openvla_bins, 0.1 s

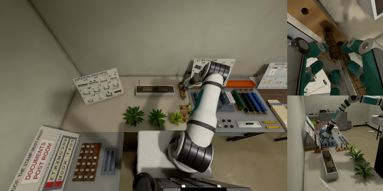R 441 -115 1153, 0 6 100, 0 -100 6, 46, tips 0 -31 146, 29 -10 146, 18 25 147, -18 25 147, -29 -10 147. Base. Head 0 57. Camera 1049, 0 -54 -84

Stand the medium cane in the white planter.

128 131 136 128 128 128 75 128 128 128 128 128 128 128 128 128 128 128 128 128 128 128 128 128 128 128 128
